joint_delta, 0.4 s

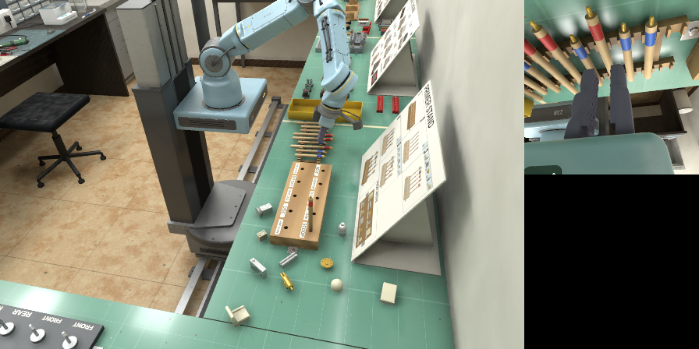R joints -6 57 -58 101 22 72 90, 468 -265 58, -24 -2 -97, 5 -100 1, 14. Torso joints 484. Base. Camera 588 -1319 743, -23 76 -61, 97 24 -7

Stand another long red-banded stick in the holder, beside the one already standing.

R502506504502501500500500 B500500500
